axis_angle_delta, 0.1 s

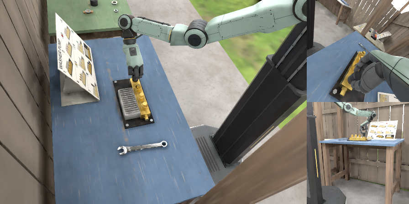R 562 -296 959, 0 0 -100, -1 100 0, 29, tips 19 31 149, 31 79 150, 8 80 150, -13 48 79. Base. Camera 806 489 1817, -26 -54 -80, -95 30 11

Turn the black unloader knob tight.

position: 0.0 0.0 0.0; rotation: 0.00 0.00 -1.00 3.0; gripper: 1.4; thumb: 0.1 0.6 -0.1; index: 0.0 -0.1 0.0; middle: 0.0 0.0 -0.1; ring: 0.0 0.1 0.0
base: 0.0 0.0 0.0
